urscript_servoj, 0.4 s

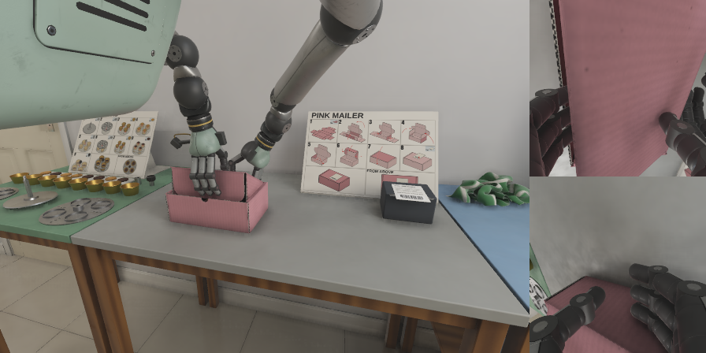R joints 85 15 -123 59 -26 32 -110, 658 -8 846, 1 57 -82, -13 -81 -57, 24, tips 0 -22 145, 23 20 147, 0 20 147, -23 20 147. L joints 99 13 -119 101 -54 -6 -11, 523 4 896, 18 -13 -97, 97 -10 20, 82, tips 0 52 145, 23 -48 147, 0 -48 147, -23 -48 147. Torso joints 776. Base. Camera -110 -255 1121, 93 19 -31, 20 -98 -2
servoj([1.4862, 0.2588, -2.1527, 1.0274, -0.4497, 0.5627, -1.9280]) # right
rq_move(206) # right
set_thumb([0.000, -0.022, 0.145]) # right
set_index([0.023, 0.020, 0.147]) # right
set_middle([0.000, 0.020, 0.147]) # right
set_ring([-0.023, 0.020, 0.147]) # right
servoj([1.7315, 0.2337, -2.0795, 1.7610, -0.9375, -0.1123, -0.1869]) # left
rq_move(89) # left
set_thumb([0.000, 0.052, 0.145]) # left
set_index([0.023, -0.048, 0.147]) # left
set_middle([0.000, -0.048, 0.147]) # left
set_ring([-0.023, -0.048, 0.147]) # left
set_torso([0.776])
set_base([0.000, 0.000, 0.0000])

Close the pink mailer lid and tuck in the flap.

servoj([1.4860, 0.2583, -2.1528, 1.0261, -0.4498, 0.5637, -1.9280]) # right
rq_move(205) # right
set_index([0.023, 0.019, 0.147]) # right
servoj([1.7294, 0.2234, -2.0630, 1.6977, -0.9717, 0.0296, -0.2223]) # left
rq_move(37) # left
set_thumb([0.000, 0.064, 0.145]) # left
set_index([0.023, -0.063, 0.147]) # left
set_middle([0.000, -0.064, 0.146]) # left
set_ring([-0.023, -0.061, 0.147]) # left
